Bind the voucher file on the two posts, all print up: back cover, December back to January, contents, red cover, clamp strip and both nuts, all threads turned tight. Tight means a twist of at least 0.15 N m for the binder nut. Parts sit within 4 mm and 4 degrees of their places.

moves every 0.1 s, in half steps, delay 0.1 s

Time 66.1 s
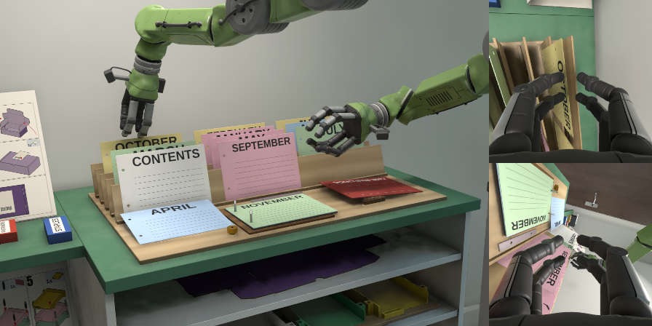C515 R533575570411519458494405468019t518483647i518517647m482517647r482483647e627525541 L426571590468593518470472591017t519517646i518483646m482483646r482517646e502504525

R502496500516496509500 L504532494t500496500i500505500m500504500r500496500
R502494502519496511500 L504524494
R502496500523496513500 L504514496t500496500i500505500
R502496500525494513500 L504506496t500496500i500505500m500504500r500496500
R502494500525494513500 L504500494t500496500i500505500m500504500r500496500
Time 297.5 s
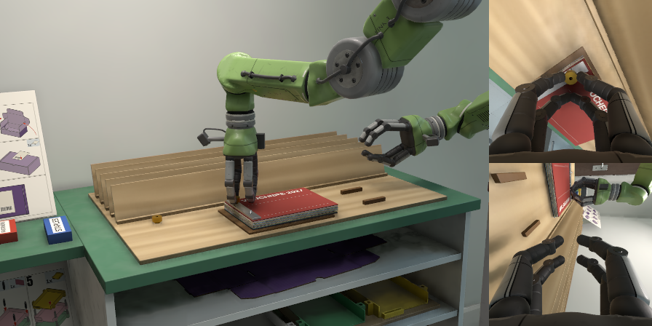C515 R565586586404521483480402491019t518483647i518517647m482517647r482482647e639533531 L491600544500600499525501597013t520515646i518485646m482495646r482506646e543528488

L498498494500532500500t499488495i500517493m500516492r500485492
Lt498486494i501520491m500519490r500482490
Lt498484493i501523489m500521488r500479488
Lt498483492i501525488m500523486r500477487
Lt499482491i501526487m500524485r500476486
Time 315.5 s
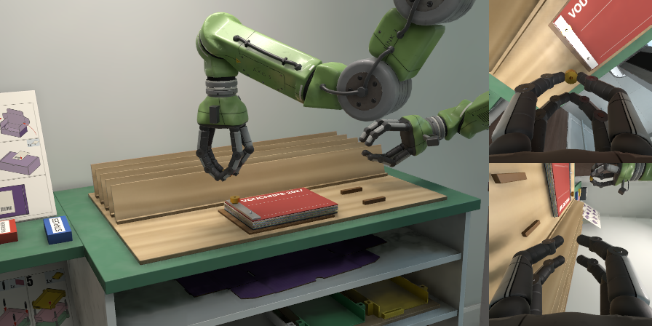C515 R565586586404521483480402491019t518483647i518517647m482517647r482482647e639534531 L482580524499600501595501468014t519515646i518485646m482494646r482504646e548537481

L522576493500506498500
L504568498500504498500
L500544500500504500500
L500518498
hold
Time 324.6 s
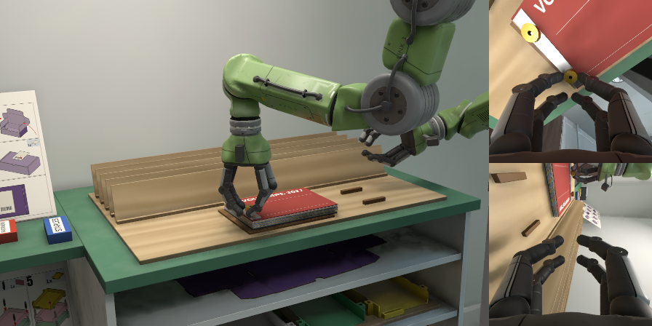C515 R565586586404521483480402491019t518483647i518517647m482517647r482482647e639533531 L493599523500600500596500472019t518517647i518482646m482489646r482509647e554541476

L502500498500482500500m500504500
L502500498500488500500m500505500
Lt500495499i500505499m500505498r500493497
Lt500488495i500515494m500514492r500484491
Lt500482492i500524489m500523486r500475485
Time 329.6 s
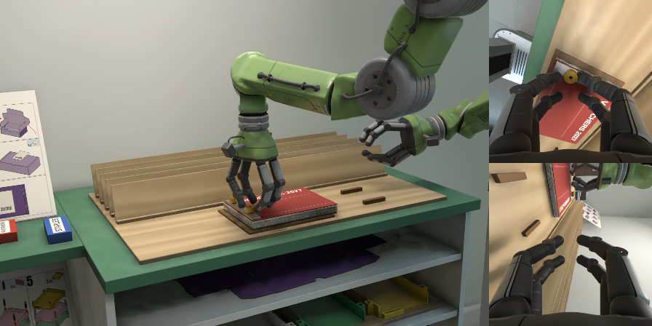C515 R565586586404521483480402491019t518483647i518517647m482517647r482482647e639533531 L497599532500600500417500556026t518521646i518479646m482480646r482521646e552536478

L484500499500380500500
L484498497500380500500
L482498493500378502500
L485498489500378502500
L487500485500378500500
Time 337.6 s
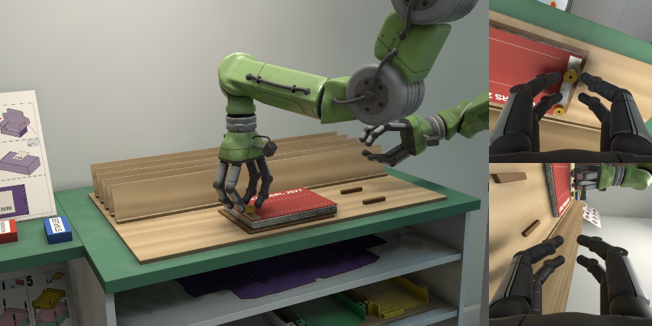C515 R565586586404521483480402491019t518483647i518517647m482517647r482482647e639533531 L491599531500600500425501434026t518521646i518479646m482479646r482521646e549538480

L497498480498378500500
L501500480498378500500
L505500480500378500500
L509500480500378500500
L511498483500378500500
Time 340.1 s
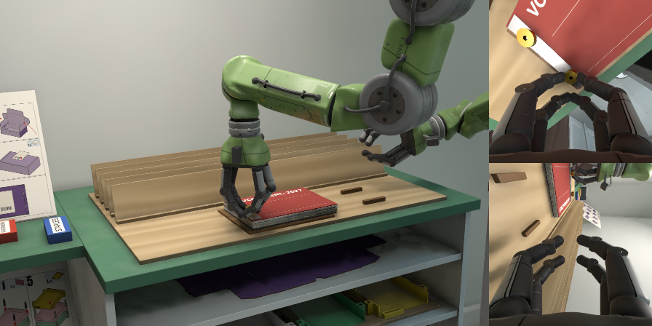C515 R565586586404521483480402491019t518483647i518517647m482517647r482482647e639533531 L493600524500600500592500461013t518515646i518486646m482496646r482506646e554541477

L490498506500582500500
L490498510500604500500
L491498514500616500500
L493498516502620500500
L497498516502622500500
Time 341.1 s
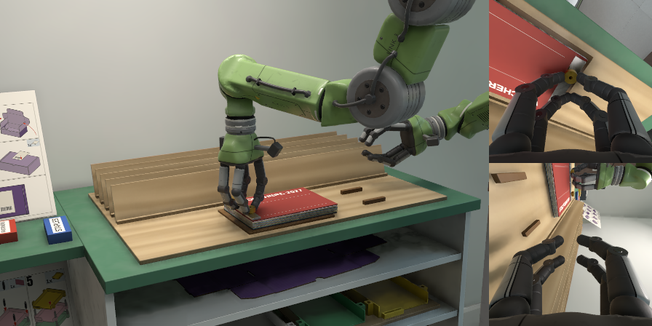C515 R565586586404521483480402491019t518483647i518517647m482517647r482482647e639533531 L491600531500600500434500425013t518515646i518485646m482496646r482506646e550539480

L518498507500620500500e504486498
L518498503500620500500
L518498499500620500500
L518498495500622500500
L516498491500622500500
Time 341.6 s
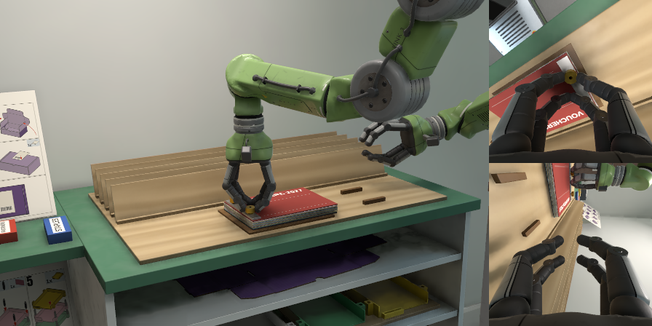C515 R566586586404521483480402491019t518483647i518517647m482517647r482482647e639533531 L495600532500600500401500510013t518515646i518485646m482496646r482506646e551536479

L515498489500620500500
L513498485500620500500
L509498482500620500500
L505498480500620500500
L501498480500620500500
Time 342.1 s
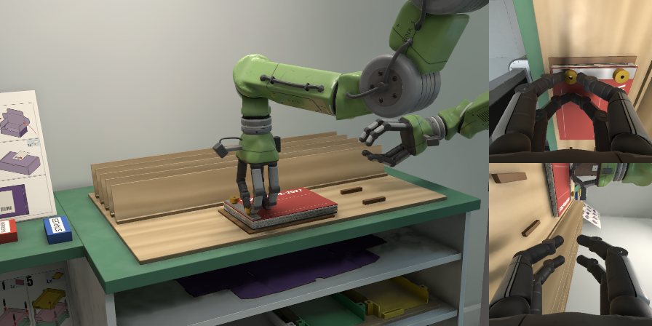C515 R566586586404521483480402491019t518483647i518517647m482517647r482482647e639533531 L499600529500600500471500596013t518515646i518485646m482496646r482506646e554534476

L499498480500620500500
L495498482500620500500
L491498484500620500500
L487498485500618500500
L489498487500598500500
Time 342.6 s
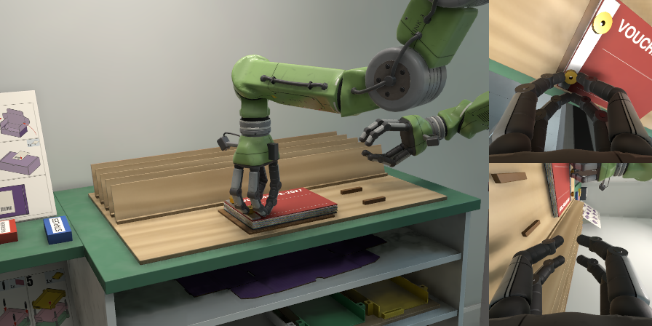C515 R565586586404521483480402491019t518483647i518517647m482517647r482482647e639533531 L498600525500600499569500572013t518515646i518486646m482496646r482506646e556532475

L490498492500570500500t500487495i500519492m500518490r500482491
L494496496500538500500t500495498i500507498m500507497r500494497
L498496498500510502500t500501500i500499500m500499500r500501500
L504496500500478502500i500499500m500499500r500501500
L508496502500450500500t500501500i500498500m500498500r500501500
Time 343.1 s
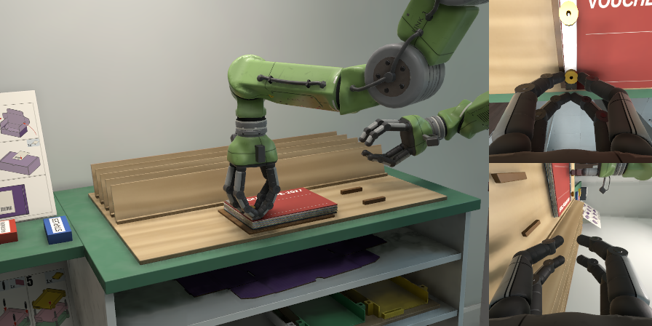C515 R565586586404521483480402492019t518483647i518517647m482517647r482482647e639533531 L496600524500600499592501539017t518517647i518484647m482494647r482507646e555530475

L512498507502418500500t500501499i500498499m500498499r500502499
L514500511502394500500t500505500i500495500m500493500r500507500
L511500515500380500500t500507499i500494500m500487500r500512500
L507498514500378500500t500505500
L503498516500378500500t500501500i500499500
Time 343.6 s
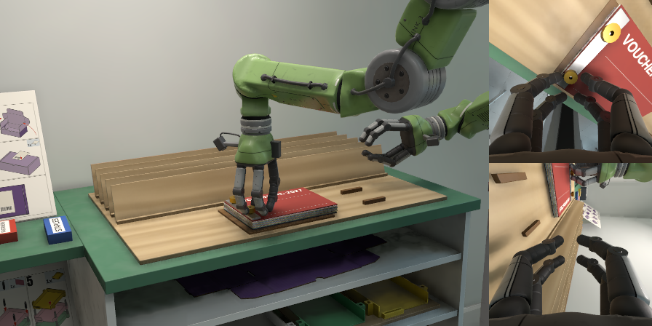C515 R566586586404521483480402491019t518483647i518517647m482517647r482482647e639533531 L498599526500600499543500590026t518522646i518480646m482487646r482514646e556532475

L501500516500378500500t500497500i500501500m500496500
L497500516500378500500
L493500516500378500500t500498500
L489498514500378500500
L488498509500378500500
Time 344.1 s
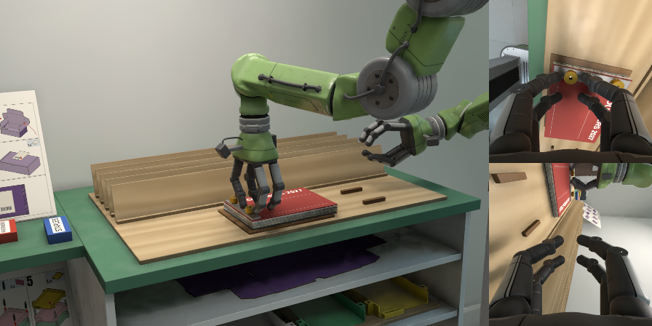C515 R565586586404521483480402491019t518483647i518517647m482517647r482482647e639533531 L498600531501600500433501574026t518521646i518479646m482479646r482520646e553535477

L486498505500378500500
L482500503500378500500
L482498499500378500500
L482498495500378500500
L484498491500378502500
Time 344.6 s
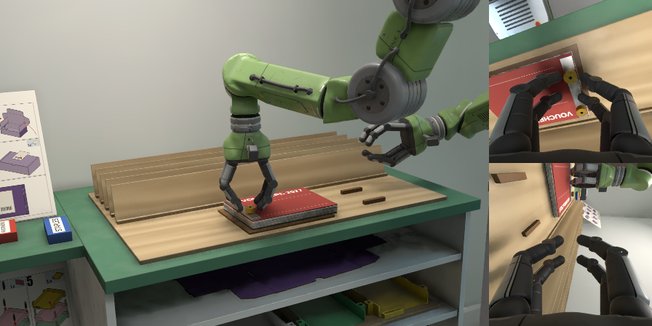C515 R565586586404521483480402491019t518483647i518517647m482517647r482482647e639533531 L494599532501600500401501486026t518521646i518479646m482479646r482520646e550537480

L487500487500376502500
L489500483500376500500
L491498482500378500500
L495498482500380500500
L501500480500378500500
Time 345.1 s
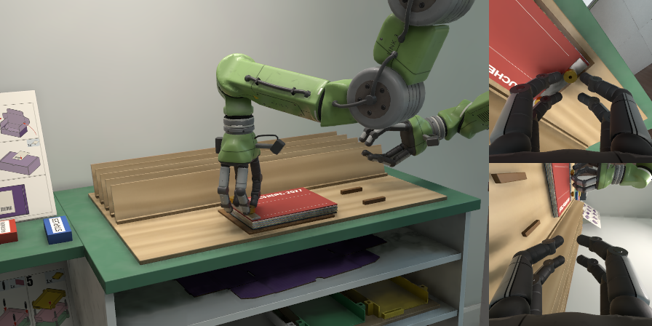C515 R565586586404521483480402491019t518483647i518517647m482517647r482482647e639533531 L490599529500600500466500406026t518521646i518479646m482479646r482520646e550539480

L503498480500378500500
L507498480500378500500
L511500483500378500500
L515500487500382500500t500498500i500502500m500502500r500499500
L514500491500402500500t500496500i500504500m500504500r500496500
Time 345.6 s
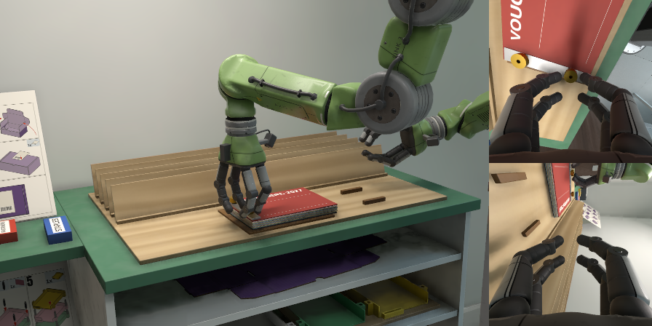C515 R565586586404521483480402491019t518483647i518517647m482517647r482482647e639533531 L491600524500600500574500433026t518521646i518479646m482479646r482520646e552541478

L510498494500428500500i500504500
L506498496500460500500t500496500i500504500m500504500
Lt500496500i500504500m500504500r500496500
Lt500501500i500504500m500504500
Li500499500m500504500r500496500
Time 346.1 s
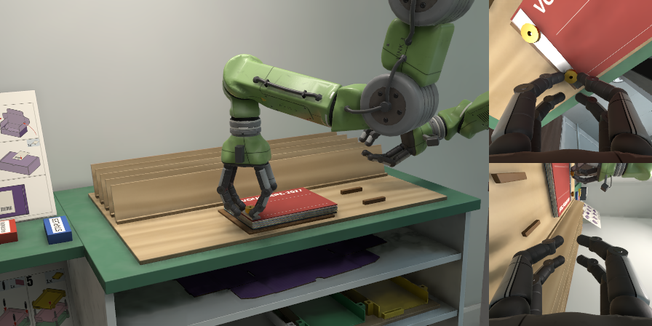C515 R565586586404521483480402491019t518483647i518517647m482517647r482482647e639533531 L493599524500600500596500471017t518516647i518484647m482485646r482515646e554541476

L500500498500502500500i500499500m500504501r500496501
L500500498500512500500m500504500
L498500500500522500500m500505500r500496500
L498502500500526500500m500506500r500494500
L498502500500526500500m500505500r500494500
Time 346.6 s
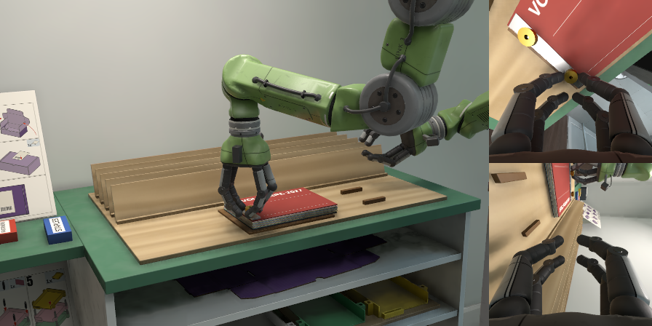C515 R565586586404521483480402491019t518483647i518517647m482517647r482482647e639533531 L493600524500600500592500462019t518518646i518483647m482491647r482510647e554541477

L498500500500518500500m500504500r500495500
Lt500493498i500511496m500509495r500491495
Lt500486495i500521492m500519490r500482490
Lt500481492i500527487m500526484r500475484
hold
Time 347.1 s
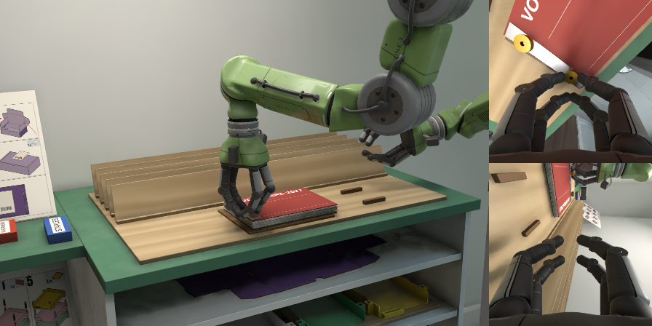C515 R565586586404521483480402492019t518483647i518517647m482517647r482482647e639533531 L492600524500600500588500452014t518516646i518486646m482495646r482505646e553541477

L502498498500504500500r500476486
L498498500500524500500m500524486
L496498502500548500500
L492498508502580500500
L491498512502604500500
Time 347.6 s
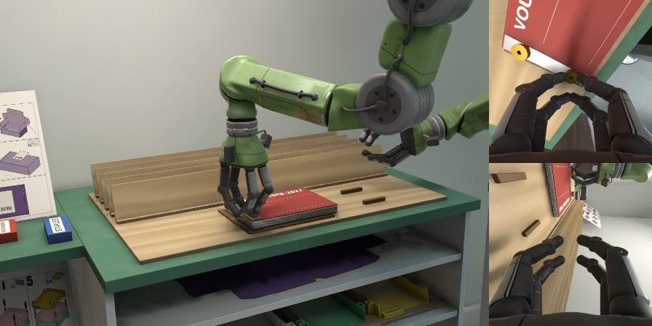C515 R565586586404521483480402491019t518483647i518517647m482517647r482482647e639533531 L491600524500600500575500434014t518515646i518486646m482495646r482505646e553541478

L491498514500616500500
L495498516500620502500
L499498516500620500500
L503498516500620500500
L507498516500620500500
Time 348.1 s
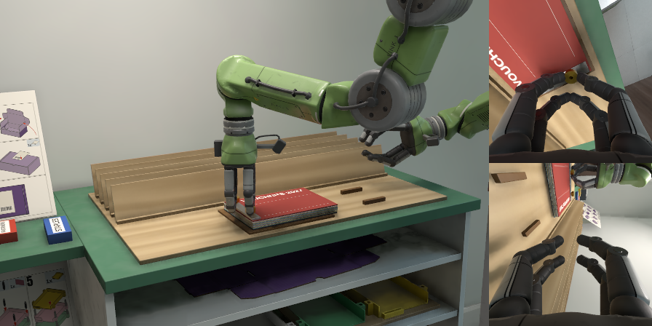C515 R565586586404521483480402492019t518483647i518517647m482517647r482482647e639533531 L490600529500600500482500402014t519515646i518486646m482495646r482505646e550540480

L511498513502620500500e498486502
L514498511502620500500
L516498509500620500500
L516498505500620500500
L518498501500620500500
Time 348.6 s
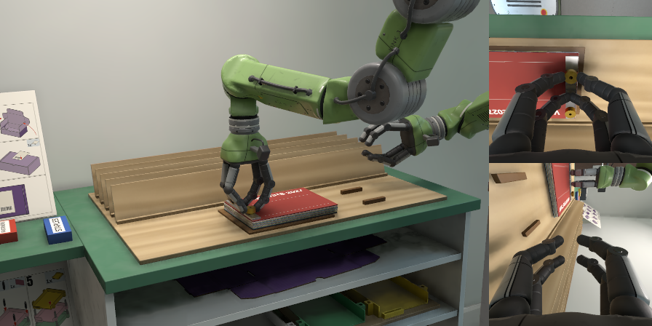C515 R566586586404521483480402491019t518483647i518517647m482517647r482482647e639533531 L493600532500600500405500467014t519515646i518486646m482495646r482505646e550538480

L518498497500620500500
L516498493500620500500
L515498489500620500500
L513498487500616500500
L509498488500598500500
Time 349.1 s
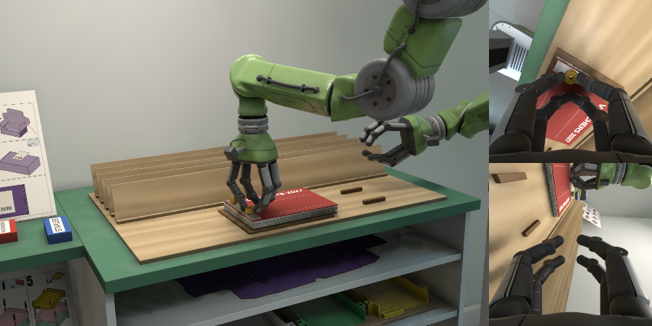C515 R566586586404521483480402492019t518483647i518517647m482517647r482482647e639533531 L498600531501600500425501566014t519515646i518485646m482495646r482505646e552536478

L504498490500572500500
L502498494500540500500
L500498496
hold
hold
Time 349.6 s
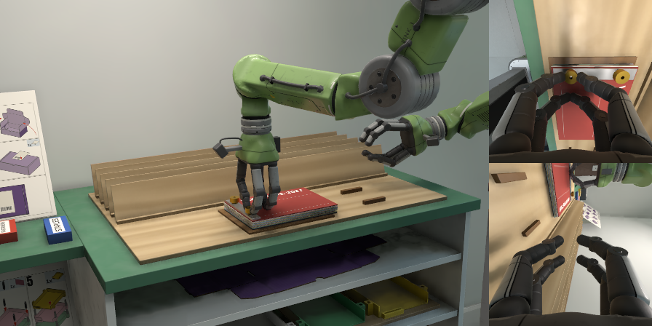C515 R566586586404521483480402492019t518483647i518517647m482517647r482482647e639533531 L499600530501600499460501591014t519515646i518485646m482495646r482505646e554534476

L500498494502522500500t499479490i501531483m500529481r500471482
L500498492502544500500t499478489i501532482m500531480r500470480
L500498490500554500500i501533482
L500498490500550500500i501533482
L500498492500532500500i501533482
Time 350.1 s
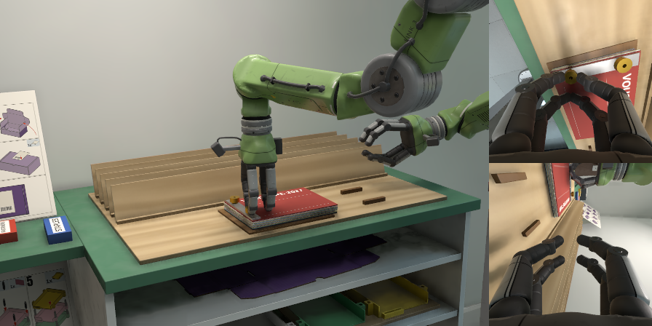C515 R566586586404521483480402491019t518483647i518517647m482517647r482482647e639533531 L499600528501600499487501599013t518515646i518486646m482495646r482505646e554534476

L500498496500514502500
hold
hold
L498498492500536500500
L497498488500572500500
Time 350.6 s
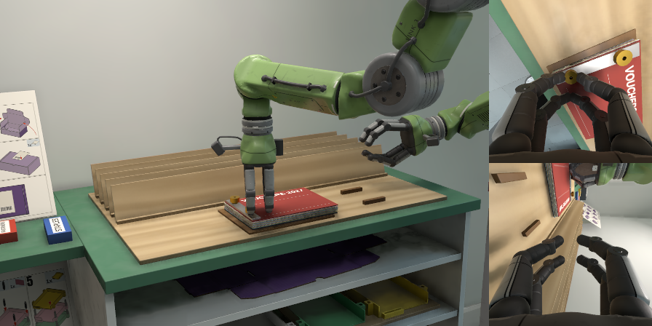C515 R566586586404521483480402492019t518483647i518517647m482517647r482482647e639533531 L499600528500600499499501600013t518515646i518486646m482495646r482505646e555534475

L495498486500590500500
L495498486500586500500
L498498490500556500500
L502498494500524500500
Li501531483
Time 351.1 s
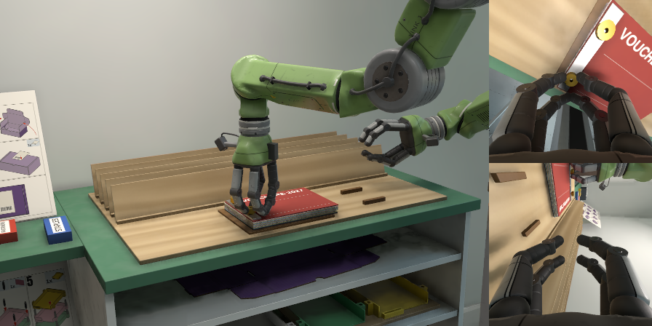C515 R565586586404521483480402492019t518483647i518517647m482517647r482482647e639533531 L498600526500600499557501582012t519515646i518487646m482495646r482505646e555532475

L504498496
L504498496t499483492i501524488m500524486r500476486
L504496496t500494498i500509497m500509496r500491496
Lt500501500i500499500m500499500r500501500
Lt500501500m500499500r500501500
Lt500501500i500499500m500499500r500501500
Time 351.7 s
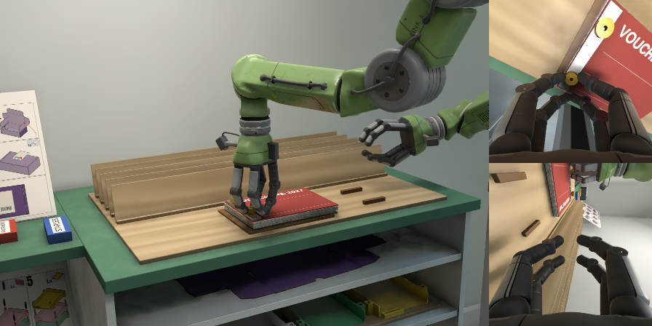C515 R565586586404521483480402491019t518483647i518517647m482517647r482482647e639533531 L498600525500600499558501582016t519517647i518485647m482494646r482507646e556532475

Lt500501499i500499499m500498499r500502499
Lt499505500i500495500m500493500r500507500
Lt499506500i500494500m500487500r500512500
Lr500511501
Lt500501500i500499500
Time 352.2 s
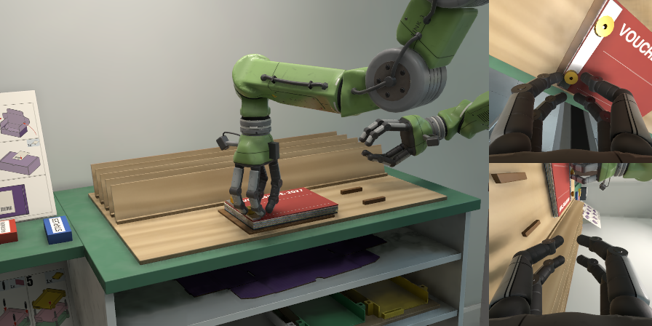C515 R565586586404521483480402491019t518483647i518517647m482517647r482482647e639533531 L498600525500600499558501582027t519523646i518480647m482485646r482515646e556532475

Lt500497500
Lt500498500i500503500m500502500r500497500
L502498498500494500500t500496500i500505500m500504500r500495500
L502500500500490500500t500496500i500505500r500495500
L504500500502486500500t500496500i500505500m500504500r500495500
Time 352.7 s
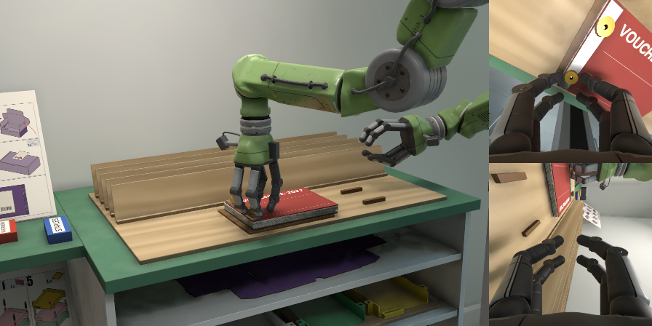C515 R565586586404521483480402491019t518483647i518517647m482517647r482482647e639533531 L498600525500600499556501583022t519520646i518482647m482483646r482516647e556532475

L504500500502488500500t500496500i500505500m500504500r500495500
L504500498500492500500t500496500i500501500m500504500r500495500
Lt500501500m500504500r500495500
L502500498t500501500i500500499m500504500r500495500
Lm500504500r500495500
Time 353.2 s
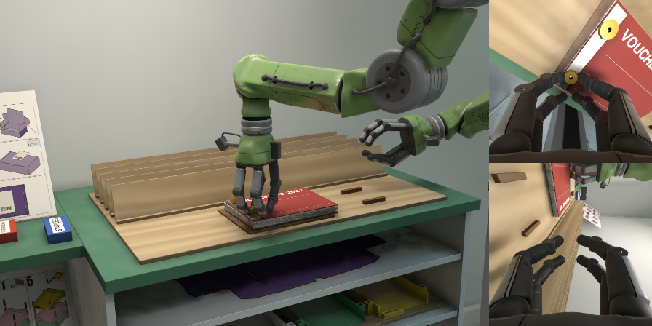C515 R565586586404521483480402491019t518483647i518517647m482517647r482482647e639533531 L499600526500600499550501587018t519518647i518484647m482488646r482510647e556532474

Lm500504501r500495500
Lm500504500
Lm500505500
Lt500494498i500507497m500507496r500492496
Lt500485494i500520491m500519489r500480488
Lt500478490i500531484m500529481r500469480
Lt500478489i500532483m500531480r500468479
